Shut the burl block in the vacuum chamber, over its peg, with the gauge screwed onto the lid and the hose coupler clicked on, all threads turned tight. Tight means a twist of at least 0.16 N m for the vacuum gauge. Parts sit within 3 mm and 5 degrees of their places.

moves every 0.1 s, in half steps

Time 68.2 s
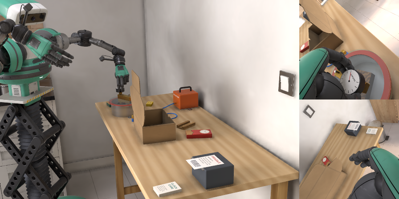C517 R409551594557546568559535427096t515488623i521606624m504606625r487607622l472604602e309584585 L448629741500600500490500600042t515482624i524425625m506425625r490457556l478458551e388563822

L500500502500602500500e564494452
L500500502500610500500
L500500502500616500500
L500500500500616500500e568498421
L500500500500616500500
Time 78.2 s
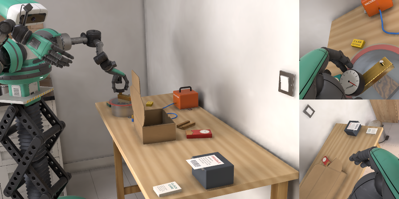C517 R409551594557546568559535427096t515488623i521606624m504606625r487607622l472604602e309584585 L448630741500600498429498429058t515490624i524417625m507416625r490459566l478461560e406563806

L498498500503426503500t500487500i500512500m500512500
L498502502502454502500t500488500i500512500m500512500e521504468
Lt500497500i500504500m500504500
L498500500t501491499i499503499m499502499r500500498l501500499
Lt503481496i498507498m499506497r500500497l501500497
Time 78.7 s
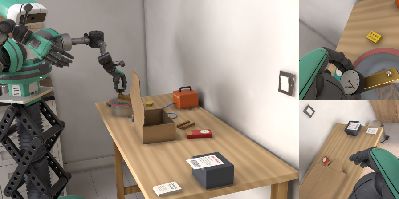C517 R409551594557546568559535427096t515488623i521606624m504606625r487607622l472604602e309584585 L448630741499600499451499413044t515483624i524424625m506423625r490459565l479461559e411563798

Lt503475494i498511498m499510497
Lr500500497
L500500500500506500500t502475494i498515497m500513497r500500497l501500498
L500500502500528500500l501500498
L500500502500556500500r500500497l500500498
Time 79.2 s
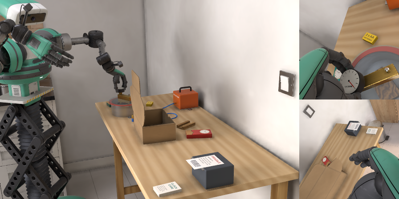C517 R409551594557546568559535427096t515488623i521606624m504606625r487607622l472604602e309584585 L448630741499600499439499421042t515481624i524424625m506424625r490460561l479460555e410563800

L500500500500584500500l500500498
L500500500500606500500e438494577
L498500500500614500500r500499497l500499498
L498500500500614500500
L498500500498608500500
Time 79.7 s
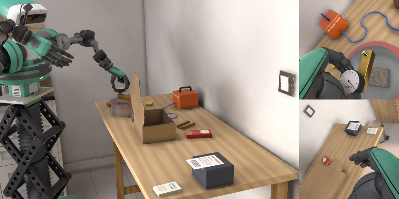C517 R409551595557546568559535427096t515488623i521606624m504606625r487607622l472604602e309584585 L448630741499600500400499507042t515481624i523425625m506424625r491459557l479460552e394563819

L498500500498602500500t501475494r499499499l500499499
L498500498498592500500
L498500498498584500500
L500500500500580500500i499514498r500499499l500499499
L500500500500580500500
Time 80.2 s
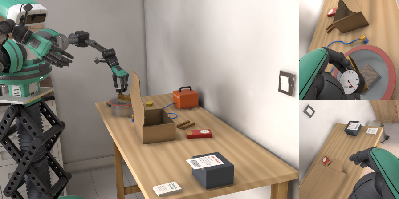C517 R409551594557546568559535427096t515488623i521606624m504606625r487607622l472604602e309584585 L448630741499600500432499573042t514481624i524425625m506424625r490458557l478458552e383565826

L500500500500580500500e520490492
L500500500500582500500
L500500500500590500500
L500500500500598500500
L500502500500606500500
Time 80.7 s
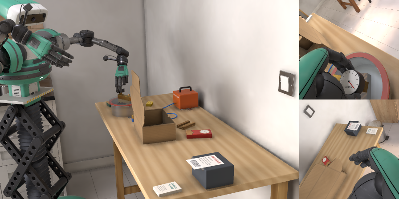C517 R409551594557546568559535427096t515488623i521606624m504606625r487607622l472604602e309584585 L448629741500600500506500600042t514481624i524425626m506424625r490457556l478458551e393563819

L500502500500612500500e574496432
L500500500500616500500
L500500500500618500500
L498502500502616500500e559496417
L498500500502614498500t502478495i498511498m500510497
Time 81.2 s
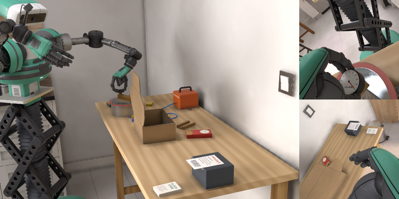C517 R409551594557546568559535427096t515488623i521606624m504606625r487607622l472604602e309584585 L448630741500600498594501534042t515482624i524425626m506425625r490457556l478458551e410563800

L500500500502598498500t501490498i499504499m500504499
L498500500504574501500t499500500i500499500m500499500
L498500500504542501500t499501500i500499500m500499500
L500500500502516498500t499501500i500498500m500498500
Lt499501500i500498500m500497500
